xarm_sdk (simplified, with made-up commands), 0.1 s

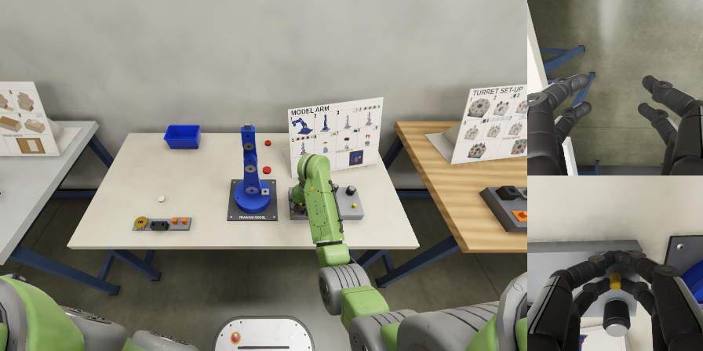R 524 -143 67, 5 1 -100, 1 100 1, 0, tips 18 -4 145, 18 5 145, -18 11 146, -18 -11 146. L 186 604 202, 0 -1 -100, -100 0 0, 58, tips 18 37 146, 18 -37 147, -18 -37 147, -18 37 147. Base. Head 0 52. Camera 108 1 804, 61 0 -79, -1 -100 0
right.set_servo_cartesian([523.8, -143.0, 66.7, 179.6, 3.1, 179.6])
right.set_gripper_position(0)
right.move_thumb(18.2, -4.5, 145.4)
right.move_index(18.4, 4.9, 145.4)
right.move_middle(-18.4, 11.3, 145.9)
right.move_ring(-18.4, -11.2, 146.0)
left.set_servo_cartesian([185.8, 603.7, 202.3, 179.7, -0.4, -89.9])
left.set_gripper_position(390)
left.move_thumb(18.4, 37.2, 146.3)
left.move_index(18.4, -36.7, 146.6)
left.move_middle(-18.4, -36.7, 146.6)
left.move_ring(-18.4, 36.8, 146.6)
base.move(0.0, 0.0, 0.0)
head.move(-0.4, 52.1)

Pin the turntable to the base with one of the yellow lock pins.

right.set_servo_cartesian([523.7, -140.2, 93.2, 179.7, 3.1, 179.6])
right.move_thumb(18.2, 19.1, 130.3)
right.move_index(18.4, -29.0, 122.0)
right.move_middle(-18.4, -25.3, 122.7)
right.move_ring(-18.4, 25.6, 122.4)
left.set_servo_cartesian([185.7, 603.7, 202.3, 179.8, -0.3, -89.9])
left.set_gripper_position(393)
left.move_thumb(18.4, 37.3, 146.4)
left.move_index(18.4, -36.9, 146.7)
left.move_middle(-18.4, -36.9, 146.7)
left.move_ring(-18.4, 37.1, 146.7)
base.move(0.1, 0.0, 0.0)
